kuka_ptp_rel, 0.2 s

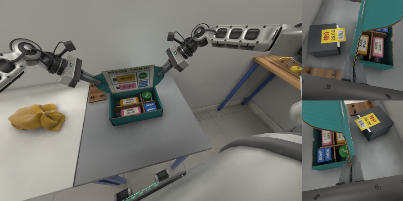R joints 95 66 -105 96 -53 52 -70, 489 -234 963, 21 64 -74, 98 -17 14, 2. L joints 70 30 -65 75 -77 72 -65, 535 43 964, 0 -68 -73, -98 15 -14, 2. Torso joints 406. Base. Head -23 50. Camera 111 -29 1274, 59 -25 -77, -38 -92 0

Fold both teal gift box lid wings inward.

R: PTP_REL {A1 1.06, A2 3.27, A3 -1.96, A4 6.15, A5 -5.29, A6 -6.94, A7 9.95}
R: GRIP(0.2)
L: PTP_REL {A1 -0.98, A2 3.63, A3 -1.53, A4 6.91, A5 -2.58, A6 -6.52, A7 9.59}
L: GRIP(0.0)
SET_torso({t1 1.0})
